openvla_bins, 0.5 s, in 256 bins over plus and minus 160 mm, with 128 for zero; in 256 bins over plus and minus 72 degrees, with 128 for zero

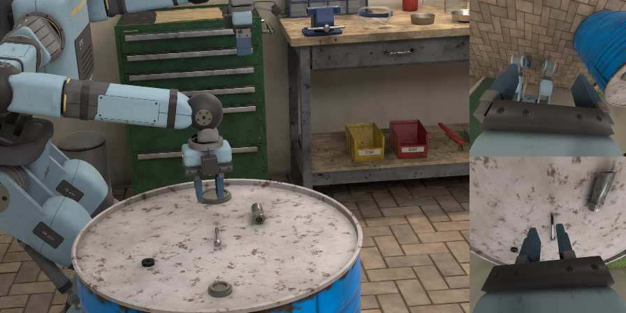R -52 74 1526, 5 94 35, 98 -11 14, 30. L 23 -307 2078, 6 94 35, 5 34 -94, 94. Camera 1559, -6 -94 -35

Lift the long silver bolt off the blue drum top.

133 146 120 129 137 132 82 128 128 128 128 128 128 255
